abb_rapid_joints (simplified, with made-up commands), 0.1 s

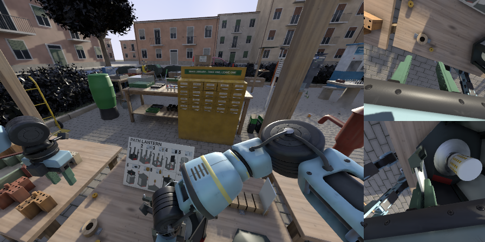R joints 114 -1 -117 109 -91 62 28, 311 44 904, 1 -1 -100, 98 -18 1, 3. L joints 132 75 -114 109 96 -88 -150, 413 428 1050, 1 0 -100, -4 -100 0, 50. Torso joints 483. Base. Camera 149 3 1434, 88 3 -47, 4 -100 0
T_ROB_R: MoveAbsJ [114.0,-0.7,-117.3,108.9,-91.1,62.0,28.5], v10, fine, tool0;
T_ROB_R: g_MoveTo 3.2;
T_ROB_L: MoveAbsJ [131.5,75.5,-114.2,109.1,96.2,-88.5,-150.0], v10, fine, tool0;
T_ROB_L: g_MoveTo 50.4;
Set_torso [482.9];
Set_base [0.0,0.0,0.0];

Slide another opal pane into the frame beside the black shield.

T_ROB_R: g_MoveTo 20.2;
Set_base [0.1,0.0,0.0];
